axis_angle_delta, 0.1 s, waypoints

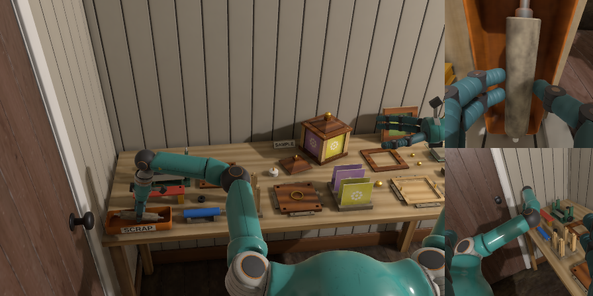R 312 -123 1294, 22 96 -19, 96 -25 -16, 126, tips 0 -75 146, 12 74 147, -12 74 147. L 492 595 855, -5 22 -97, -100 -9 3, 27, tips 0 23 145, 12 -21 146, -12 -21 146. Base. Camera -557 280 1878, 81 1 -58, -1 -100 -3

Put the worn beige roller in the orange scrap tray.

right position: 0.0 0.0 0.0
left position: 0.0 -3.0 3.0; gripper: 4.1; thumb: 0.0 0.9 0.0; index: 0.0 -0.9 0.0; middle: 0.0 -0.9 0.0
base: 0.0 0.0 0.0
